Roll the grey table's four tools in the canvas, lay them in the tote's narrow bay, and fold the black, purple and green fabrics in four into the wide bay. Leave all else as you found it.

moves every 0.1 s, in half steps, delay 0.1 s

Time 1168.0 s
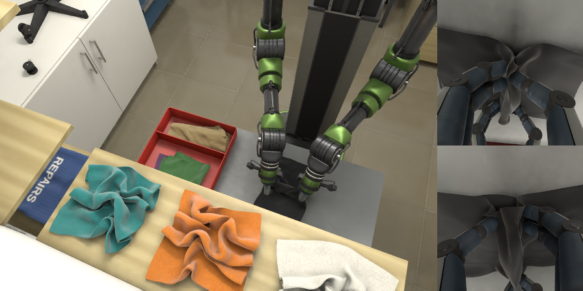C561 R530788369516599499536495593030t500476645i512523647m488524647e529714470 L555780360492599507463504407000t500507643i512489645m488491645e624714435

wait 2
Rt500498501
Rt500501500i500498499m500498499
R501508506504500499500t500505499i500494499m500494499
Rt500510497i500490497m500490497
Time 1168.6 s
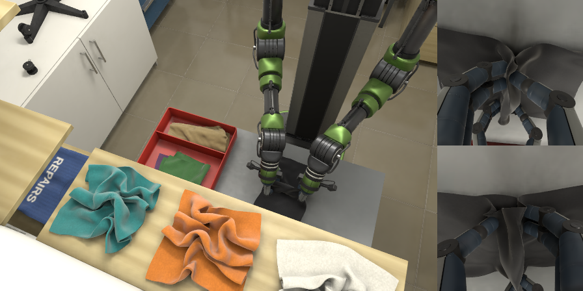C561 R530788369516599499536496593029t500477645i512523646m488523646e529714470 L555780360492599507463504407000t500507643i512489645m488491645e624714435

R501508508506498499500t500514495i500488496m500488496
R501506506t500512496i500489497m500490497
Rt500509497i500492498m500493498
R502502502502500498500i500494499m500495499
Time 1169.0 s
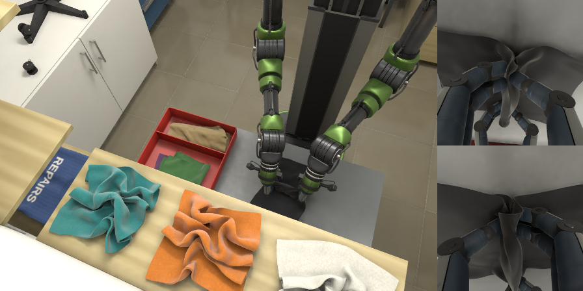C561 R530789369516599501535493593005t500490640i512512643m488511643e529714470 L555780360492599507463504407000t500507643i512489645m488491645e624714435

R502502502502500498500t500504500
R502502502502500498500t500505499i500495499m500495499
Ri500495499m500495499
R501502504504500499500t500506499i500494499m500494499
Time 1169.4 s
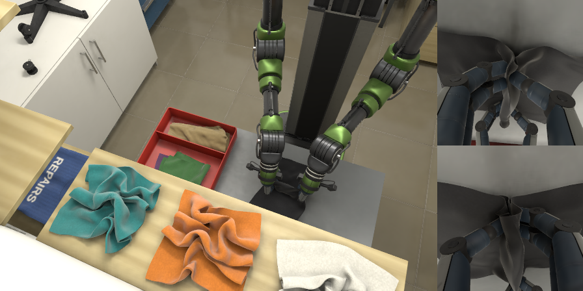C561 R530789369517598502535492593003t500491641i512511643m488510644e529714469 L555780360492599507463504407000t500507643i512489645m488491645e624714435

Rt500506498
R501504504i500493498m500494498
Rt500506498i500493498
Rt500504499i500495499m500495499
Rt500503499i500496499m500496499
Rt500502500i500497500
Rm500498499
